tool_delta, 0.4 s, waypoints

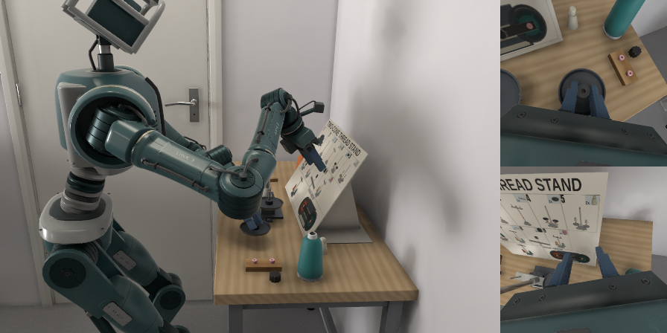R 178 360 1071, 54 81 23, 38 0 -92, 44. L 20 535 1057, 50 80 -33, -55 0 -83, 22. Base. Camera 594, 0 33 94, 100 -1 0

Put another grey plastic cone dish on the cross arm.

L469408390517498478478 B500500500
